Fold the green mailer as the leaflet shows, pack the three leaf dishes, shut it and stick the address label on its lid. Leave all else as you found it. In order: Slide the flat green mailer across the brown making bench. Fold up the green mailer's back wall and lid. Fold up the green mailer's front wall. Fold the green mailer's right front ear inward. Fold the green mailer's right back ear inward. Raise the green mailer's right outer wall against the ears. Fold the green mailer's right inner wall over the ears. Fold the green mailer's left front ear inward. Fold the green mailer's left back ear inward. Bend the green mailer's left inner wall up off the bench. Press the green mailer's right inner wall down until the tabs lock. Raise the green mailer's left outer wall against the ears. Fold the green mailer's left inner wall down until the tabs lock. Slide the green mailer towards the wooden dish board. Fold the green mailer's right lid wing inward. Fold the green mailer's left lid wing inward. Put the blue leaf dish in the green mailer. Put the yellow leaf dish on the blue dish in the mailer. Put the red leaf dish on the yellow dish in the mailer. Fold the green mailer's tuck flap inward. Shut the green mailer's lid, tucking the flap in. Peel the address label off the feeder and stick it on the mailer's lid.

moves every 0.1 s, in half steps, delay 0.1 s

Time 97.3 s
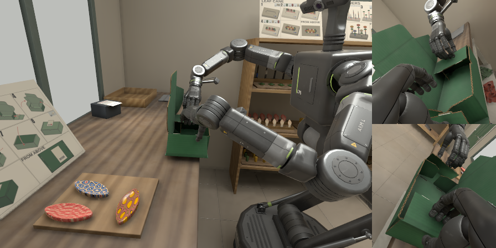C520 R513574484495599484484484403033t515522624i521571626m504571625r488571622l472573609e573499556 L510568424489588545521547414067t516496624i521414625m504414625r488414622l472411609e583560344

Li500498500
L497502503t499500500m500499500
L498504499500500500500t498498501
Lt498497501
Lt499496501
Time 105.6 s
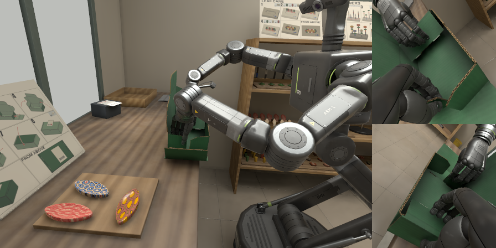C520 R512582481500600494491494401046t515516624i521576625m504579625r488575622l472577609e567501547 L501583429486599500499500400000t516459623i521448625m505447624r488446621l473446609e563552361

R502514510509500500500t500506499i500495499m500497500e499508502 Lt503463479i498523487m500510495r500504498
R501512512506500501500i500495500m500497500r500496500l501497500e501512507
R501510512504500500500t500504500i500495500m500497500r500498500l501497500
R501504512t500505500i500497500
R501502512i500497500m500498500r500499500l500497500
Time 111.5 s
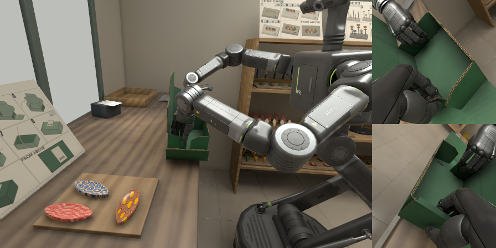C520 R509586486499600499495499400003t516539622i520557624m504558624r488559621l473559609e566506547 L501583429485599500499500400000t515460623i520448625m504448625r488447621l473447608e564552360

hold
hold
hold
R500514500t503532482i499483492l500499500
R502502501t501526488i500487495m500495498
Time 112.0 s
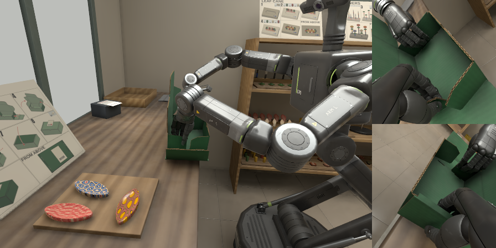C520 R508588486499600499496499400003t518539622i520557624m504558623r488559621l473558609e566508546 L501583429485599500499500400000t515460623i520448625m504448625r488447621l473447608e564552360

R502500501t500518493i501491497m500498499r500499500
Rt500512496i501494499m500499500l500499500
R503500499t499509497i499496499r500499500
Rt499507498i499497499m500499500l500500501 Lt503465480i498525485m500508496r501504499
Rt499506498m500501500r500499500
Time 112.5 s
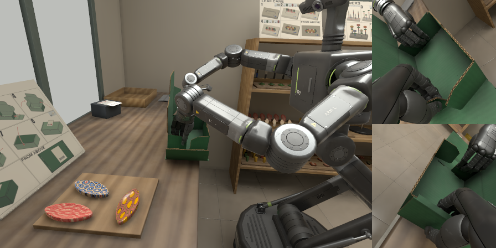C520 R509587486500600500496500400005t517538623i520557625m504559624r487559621l473559609e566507546 L501583429485599500499500400000t515460623i521448625m504448625r488447621l473447608e564552360

Rt500504499i500498499l500499500 L502508496499498497500t501481492i499513494m500504498r500502499
Rt500503499i500499500 L501502494499494497500t500499500i499500500m501500500r499500500
L500474496499492497500t500501500i500499500m500499500r500499500l500499500
L503430499500494500500t500501500i500498500m501498500r500498500l500498500
Ri500498499 L508406510502490501500t500500499i500498500m500498500r500498499l499498500
Ri500497499 L519424522504476500500t500501499i500497500m500497500r500498499l499498500
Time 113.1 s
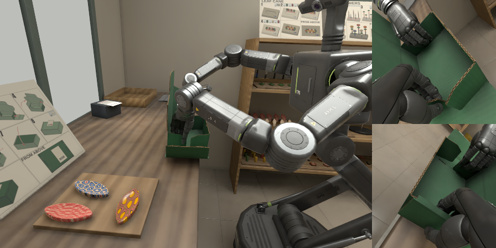C520 R508587486500600500496500400007t517537623i520559625m504560624r487559621l472559609e566506547 L501578428486599500503500400002t515463624i520447625m504446625r487445622l473444609e563551360

Rr501500500 L526458534508464497500t500507499i500491500m500491500r500494499l499494500
Rl500499500 L532476541512456497500t501510500i501489501m500490500r500488500l500490499
Ri500498499 L534484546512456497500t501510500m500492500r500490500l500490499
L536488547512456497500t501503500r500495501l500494500
Rr499500500 L535488549511458496500t500499501i500498500l500499501
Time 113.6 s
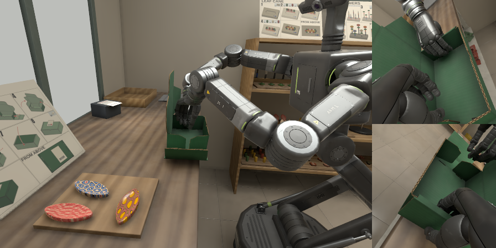C520 R509588486500600500496500400007t517537623i520558625m504560624r488560622l472558610e566506547 L506567436488599503529506404023t515473624i521436625m504435625r487434621l473432609e564550358

Rt501503500i500498500 L535488549511458496500
L533488548511456496500
Rr500499500 L531490547511456496500
Rt501503499i500497499m500499500 L530490551511456496500
L528494554510458498500
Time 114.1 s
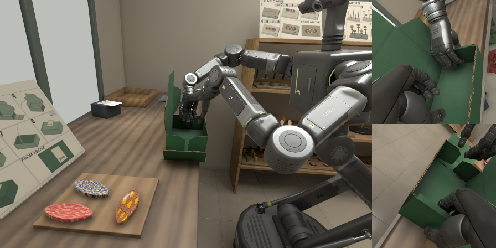C520 R509587486500600500496500400007t517537624i520559625m504560624r487560622l472558610e566506547 L514564447489599507561512421024t515473625i521434625m504434625r487433622l473431610e564554362

Rt501504499 L526496560506456501500
L523500565504456502500
R502500501l501499500 L521502571503456503500
L516504571502456505500
L515506573502456505500
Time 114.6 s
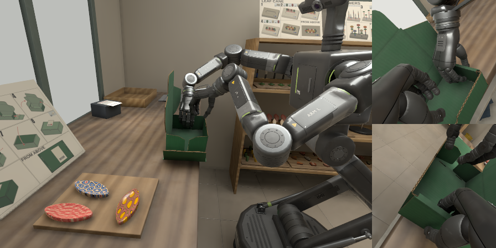C520 R509587486500600500496500400006t517537624i521558625m504559624r487559622l473558610e566506547 L519564462486599508584516448024t515473625i521434625m504434625r487433622l473431610e561558377

L513506574502454505500e488500604
L514506575502456505500e491496606
L513506572502456505500
L513504559500464504500
hold
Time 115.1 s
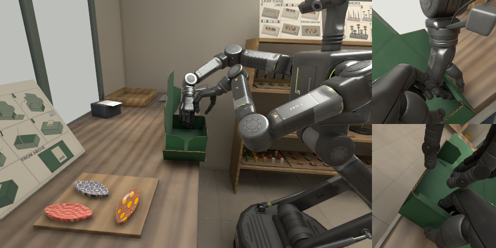C520 R509588486500600500496500400006t517537624i521558625m504559624r487559622l473558610e566506547 L522566479480598504596520482024t515473625i521434625m504434625r487433622l473431610e558559402

L503498508
L502500496
hold
hold
hold
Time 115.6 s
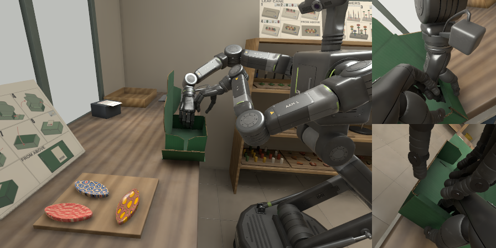C520 R509588486500600500496500400006t518537624i521558625m504559624r487559622l473558610e566506547 L523566483479598502597521491024t515473625i521434625m504434625r487433622l473431610e559559408

L502498496
L502496495
hold
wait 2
L501514498500504500500
L502530496500508500500
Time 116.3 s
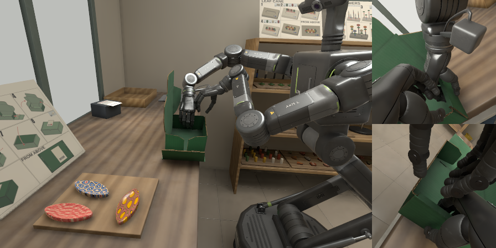C520 R509588486500600500496500400006t518537624i521558625m504559624r487559622l473558610e566506547 L523566483479598502597521490024t515473625i521434625m504434625r487433622l473431610e559559408

L502540496500508500500
L502536496
L499536497m500497501
L499536497
Rt499504498i500496499r500499500l499499500 L499536497
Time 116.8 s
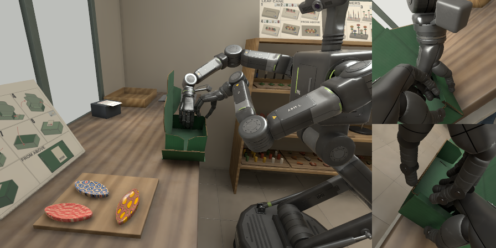C520 R509588486500600500495500400006t518537624i521558625m504559624r487559622l473558610e566507546 L523572483477597504596523487023t515473625i521434625m504436624r487433622l473431610e561562405

Lm500495502
L497534497497500492500
hold
Lt500499499m500495501
L497536497
L497540497i501501501m500495501
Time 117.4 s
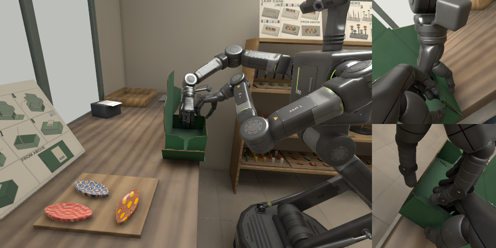C520 R509588486501600500495500400006t517537623i521558625m504559624r487559622l472558610e566507546 L523573483475597505596526487024t515473624i521433625m504435625r487433622l473431610e561563404

L497542497
Li501499501m500498501r500502500l500502500
Lt500494499i500501500m500501500r500505500l500505500
Lt501493499i500502500m500502499
hold
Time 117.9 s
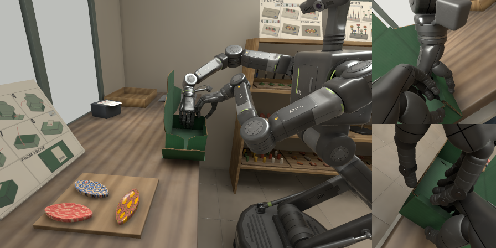C520 R509588486501600500495500400006t516537623i521558625m504559624r487559622l472557610e566507546 L523573483474596505596526487022t515472624i521433624m504436625r487436622l473434610e562564404

hold
L497546497r500501500
Rt501504499i500497499l501499499 L497550497
hold
hold
Rr500499500l501500500 L501520494493502486500e496494500
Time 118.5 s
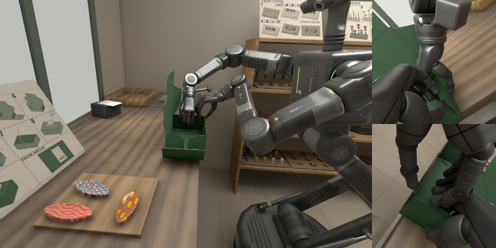C520 R509588486500600500495500400007t516537623i521558625m504559624r487559622l472557609e566507546 L523573483474596506595527487020t515470624i521433624m504438624r487439622l473436610e562564404

L506496492492502483500
L505496494t500496499l499501500
L505504494m500500501r500501500
Rt501504499r500498499l499501500 L504514495t500501500m500498500r500495500l500495500
L504524495t500503501
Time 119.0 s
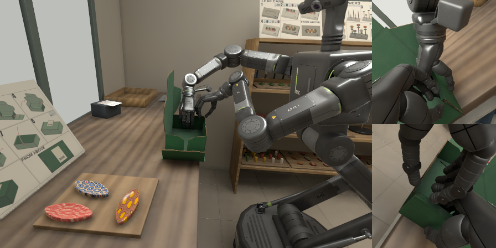C520 R509588486500600500496500400006t517537623i521558625m504559624r487558622l474558609e566507547 L524572482479598504597521485017t516466623i521432625m504437625r487439622l472437610e560562404

L504534495t499507501i499503500m500497500
L504542495i499504500m500497501
L500498500500500500500i500505501m500497502
Rr501499500l500499500 L498498499i500506500m500497501
Li500507500
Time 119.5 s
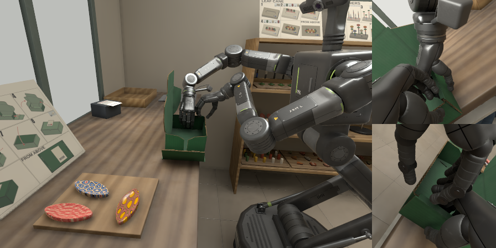C520 R509588486500600500496500400007t517537623i521558625m504559624r487558622l473559609e566507546 L525573482477597505596524486025t515473624i521430626m504434625r487434622l473431610e561563403

Lm500499500
R503498499
hold
L503518497498500495500i500503499
R502500496502500501500 L504540495495500491500
L507548494494500489500
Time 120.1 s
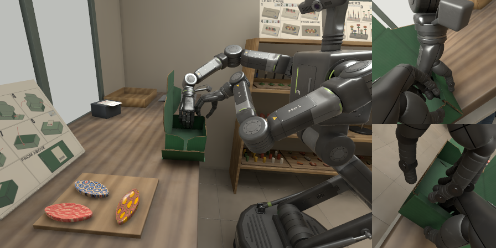C520 R509588486500600500496500400006t518537623i521558625m504559624r488558622l473558609e566507547 L524572482477597505596523486024t515473624i521434626m504434625r487434622l473431610e561563404

L505548494i500503499m500498501
L502548495
Li500506499
Li500507500m500499500
Rt501508498i500496499m500499500l500499500 Li500508500
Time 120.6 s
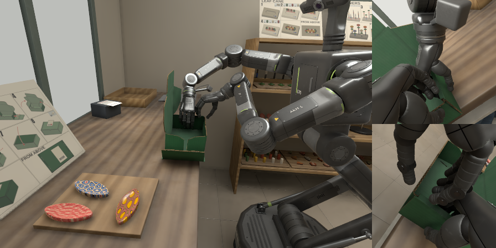C520 R509588486500600500496500400007t517537624i521558625m504559624r488558622l473558609e566507546 L524573482477597506596524486026t515473624i521431624m504433626r487434622l473431610e562564404

R499502497t502513496i499493498m500497500
R498504499t502515495i499492497m500497499 Li500509500
R499508497m500497499r500498499l500499500 Lm500499499
R499510497 Li500510500
R499512497t503515495r500499500 Lm500499500
R498514499l500499500 Li500511500
Rm500499500
Li500512499
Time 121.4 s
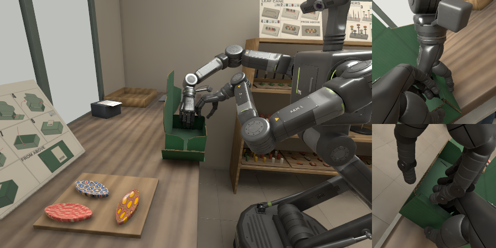C520 R509588486499600500496500400004t517537624i520557624m504557624r488557622l472557610e565507546 L525573482476597506596524486026t515473624i521431626m504433625r487434622l473431610e562564404

Li500512498
hold
L500548496i500512497
L500530496492502488500i500512497
L502504496492502490500i500513497
L503496497495500502500i499513496e493490501
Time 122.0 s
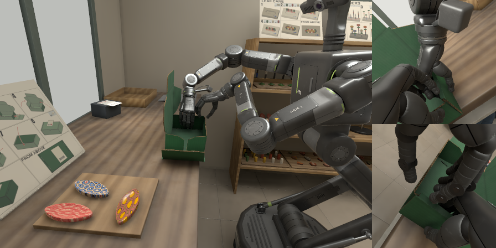C520 R509588486500600500496500400004t518537624i520557624m504558625r488557622l472556610e565507546 L524572482477597505596524485025t515473624i521432626m504433625r487434622l473431610e562564404

Rt502515494i500493498l501499499 L510498498500500520500m500500501
L517502497506500536500m500501500
L520506496507500543500i500497501
L512508497506500540500i501491502
L504508500505500533500i501491503
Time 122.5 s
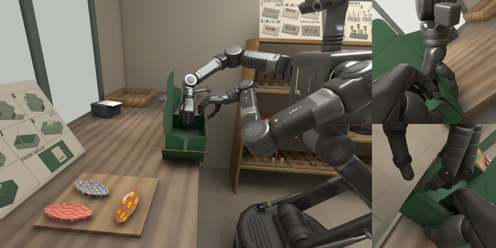C520 R508589486500600500496500400004t519538623i520557625m504558625r488558622l473557609e565507546 L526573482456590507589544486020t515473624i520442623m504434625r487434622l473431610e562565401

Ri500492497l501500500 L489506500503500521500i500494501
L480504500
L483498499500500491500e491488500
L496490498496500474500
Rt500515494l499500500 L503488497494500464500t501498500
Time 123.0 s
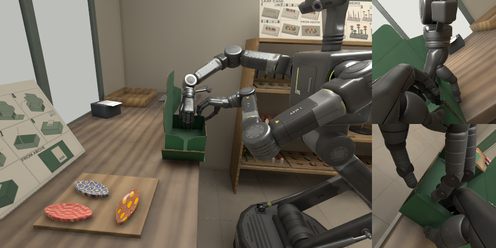C520 R508589486500600500496500400004t519538623i521557625m504558625r488558622l474557609e565507546 L523573482449586508585552487026t515475624i521434625m504434625r487434622l473431610e563566398

L503488499494500460500
L499492497494500460500
L496492498494500460500
L498494499496500470500
hold
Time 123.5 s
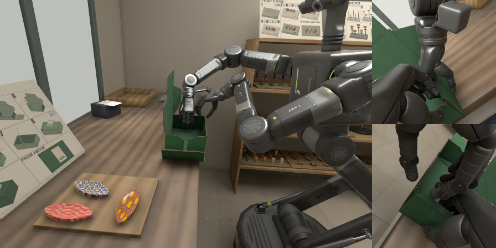C520 R508589486500600500496500400004t519538623i521557625m504558625r488558622l473557609e565507546 L524572482478598503596522485024t515473624i521434625m504434625r487434622l473431610e561563404

hold
hold
L506502496501500516500i500499500r500501500l500501500
L511504496504500530500t500494499i500502500m500502500r500502500l500502500e504508476
L515508496506502540500t500499500i500501500
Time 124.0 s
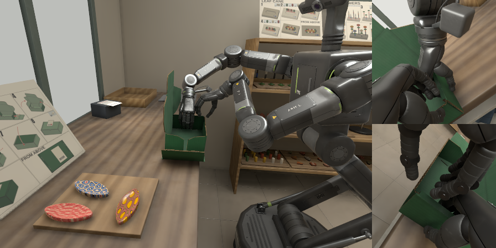C520 R508589486500600500496500400004t519538623i521557625m504558625r488558622l473557609e566507546 L525572482477597503596523485023t515472624i521434625m504434625r487434622l473432610e561562405

L514506498506502540500t500495499i500502500r500502500l500502500
L512508499507500538500t501485495i500508498m500505498
L505506498505500533500t500501500i500499500m500501500
L492506499504500520500t501493498i500504499m500503499
Rt499515494i499491497 L483506499t499508503i500497501m500498501
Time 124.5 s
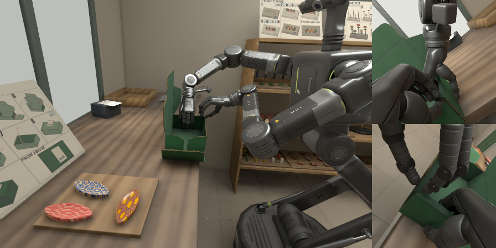C520 R508589486500600500496500400004t519538623i521557625m504558625r488558622l473557609e566507546 L526573482449586507585552486011t516464622i521438624m504438625r487436622l473434610e563566399

L483514499501500498500t500500501i500501500m500501500r500504500l500505500
L490524498m500499500
L495532498500500496500t500503501i500499501m500499501r500499500l500499500e502506495
L495542496498500495500m500499501
L493542497t500504501i501500501
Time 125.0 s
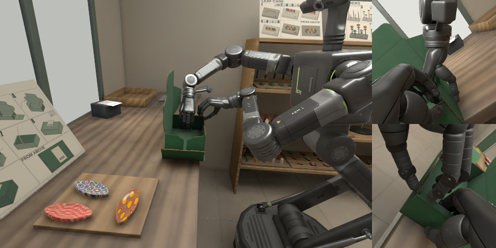C520 R509589486499600500496500400004t517538623i520557625m504558625r488558622l473557609e565508546 L524574483447584510583554487017t515468624i520437625m504437625r487438622l473436610e563566398

Lt500501500i501500501
hold
Lt500499500i501502501
hold
L487542494494498489500i501503501
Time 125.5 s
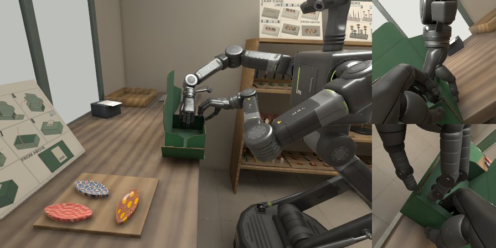C520 R509589486499600500495500400005t517538623i520557625m504558625r488558622l473557609e565508546 L524574483446584511583555487019t515470624i521435625m504437626r487436622l473434610e563566397

L488550492493498486500
L490552493i500505501
L490552493i499506500
R499508497 L487552494i499509499
Li499511498
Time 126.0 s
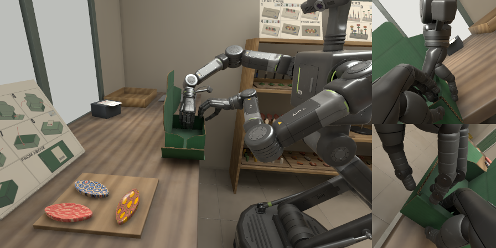C520 R509589486499600500495500400004t517538623i519557625m504558625r488558622l473557609e565508546 L525575483447584511583555487021t515470625i521430627m504437626r487436622l473434610e564567397

Li500513498
Rt502515495i501492497 Li500514497
Rt502513496i501493498 Li500516497
Rt502512496i500494498m500499500 Li500517496
Rt501511496i500494498 Li500518495
Rt501510497 Li499519495
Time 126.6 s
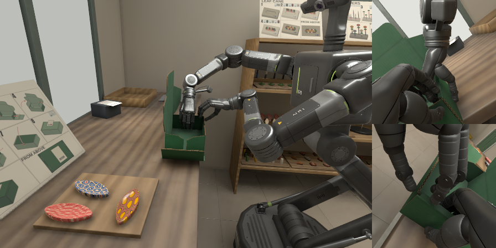C520 R509589486499600500495500400005t517538623i520557625m504558625r488558622l473557609e565508546 L524575483446583511582555487021t515470625i521430627m504437626r487436622l473434610e564567397

Ri500495498r499500500 Li499520495
Li499521494
Rt501510497 Li499522494
Rt501509497m501500500r500499500 L493550492i499523493
L493550490i499523493
L495550487i499524493
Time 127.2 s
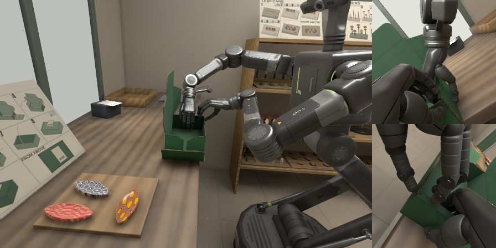C520 R509589486499600500496500400005t517537624i520557625m504558625r487558622l473557609e565508546 L524575483446583511582555488021t515470625i522431626m504437626r487436622l473434610e564567397

L498550486i498525492
L498550486i498526491
L496550485i498528491
Li498530490
Li497531489
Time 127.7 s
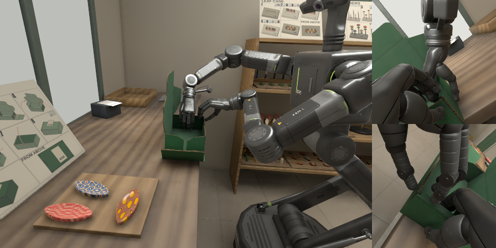C520 R509589486499600500496500400005t517538623i520557625m505559625r487558622l473557609e565508546 L524575482446583512582555487021t515470625i524430627m504437626r487436622l473434610e564567396

Ri500495499 Li495532488
Rt502511496i500494498r501498500 L496546494i494533487
Rt502513495i500493498m499498499 L494522493490494484500
R499508497t502513495i500492497 L491498485490490482500i500534486
Rr500497499 L487480481491492481500i496533486e485478513
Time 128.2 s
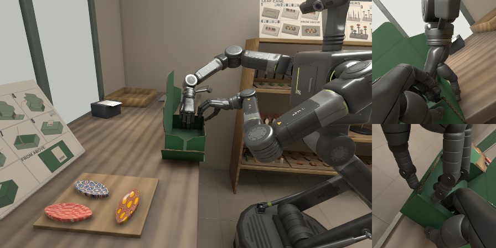C520 R509589486500600500496500400005t517538623i520557625m504558625r488557623l473557609e565508546 L524574481447585510584553488020t515470625i525433626m504437626r487436622l473434610e564567396

L479470464493492481500e482474492
L463464437497494483500i500495503e483472459
L449476420498498481500i500480510e490478436
L432500418497500483500t499496499i501477510e495482428
Ri499490497r500497499 L417516432499500487500i501485505
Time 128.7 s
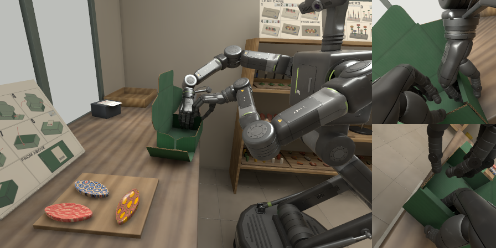C520 R508589486500600500496500400004t519539623i521559625m504557625r487555622l473557609e565507546 L516569469460591504591540490015t515473625i520448622m504437626r487436622l473434610e560562392

Rt501512496i500491497m500498499 L410534451499500488500
L414538463500500491500t500501500
R504510502 L431530478t500501500
R506514501t500512496i500490497m500499500 L454518490501500498500
R506514501 L470508499
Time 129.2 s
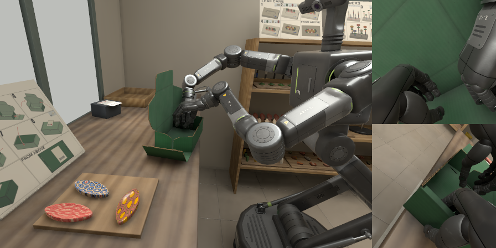C520 R508589486499600500495500400004t519539623i521559625m504557624r487553622l473557609e565507546 L497576460467594503594533489017t515469624i521437625m504437626r487436622l473434610e560560382

L473508501
L481504502
L493502501
Rt499512496m501500500 Le496494498
hold
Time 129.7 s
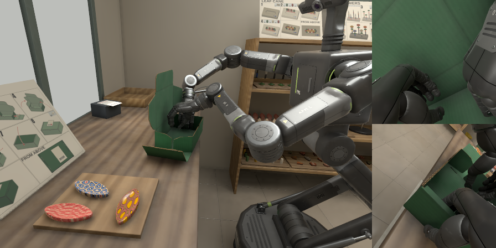C520 R508590486499600500495500400004t519539623i521559625m504557625r487553622l473557609e565508546 L492578460467594503594533490017t515470624i521437625m504437626r487436622l473434610e560559384

hold
hold
L499522502499510493500t500503500i500496500m500496500r500496500l500497500
L498546504499520488500i500497500m500497500r500497500
L499560502498522486500t500505500i500495500m500495500r500495500l500495500
Rt498511496i499489496 L499554502498518490500t500502500i500498500m500498500r500498500l500498500
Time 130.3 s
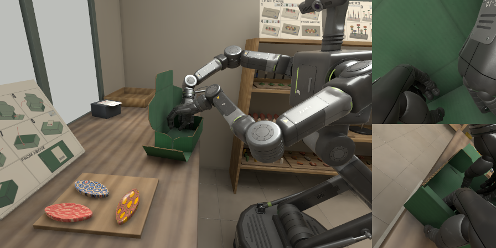C520 R508590486499600500495500400004t519539623i521559625m505557625r487553622l473557609e565508546 L492582461471596504594530484022t515472624i521435625m504434626r487434622l473432610e560559382

L500546500t500503500i500497500m500497500r500497500l500497500
L500538500501504498500i500498500
R504512502 L498530499t501508500i500494500m500494499r500494500l499494500
L491528500t502507501i500497500m500498499r500498500l499497500
L485526500t502515502i500493500m500493500r500493499l500493500
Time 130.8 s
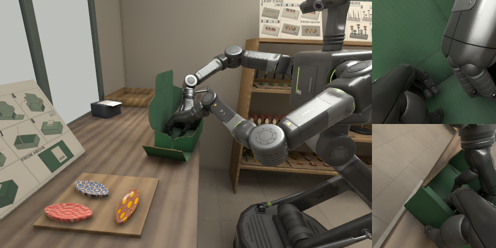C520 R508590486499600500495500400004t518539623i520559625m505557625r487553622l473557609e565508546 L493589461475597507594526476028t514472623i521430625m504430625r487429622l473427610e561561381

L484524501t503518502i500493500m500493500r500493499l500493500
Lt503518502r500494500
Lt504516501m500497500
Lt504516501
Lt504517501m500495500
Lt505518502m500494501
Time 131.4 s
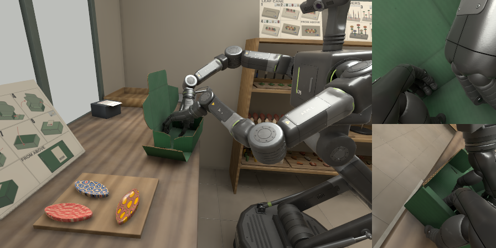C520 R508590486499600500495500400004t518539623i520559625m505557625r487553622l473557609e565508546 L490588462475597507594526476044t514481623i521421625m504424625r487420622l472418610e560560383

R502504501t499509497i500492497 Lt505519502
R502490501t498507498i500493498m499501500r501500500 Lm500493500
R502478501t498506498i500494498 Lt506520501m500493500
R502466501t499505498 Lt506521501m500492500
R500466500t500504499i500494499 Lt506522500m500491500
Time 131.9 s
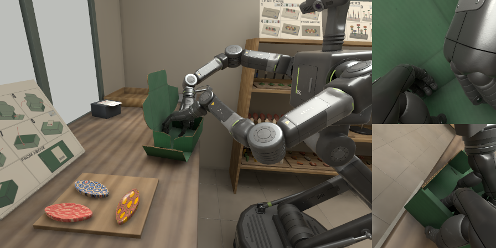C520 R509588486500600500496500400006t516538623i520560626m504558625r488554622l473557609e565507546 L490588462476597507594525476044t514482624i521421625m504424625r487420622l472418610e560560383

R499478502t500503499i500495498r499500500 Lt506523500m500490499
R497490501500500500500 Lt507523500m499489499
Lt507524500
Rt501502499i500496499r500499499 Lt507525499m499489500
Rt501506498i500493498m500499499r501498499 Lt507526499m499488500
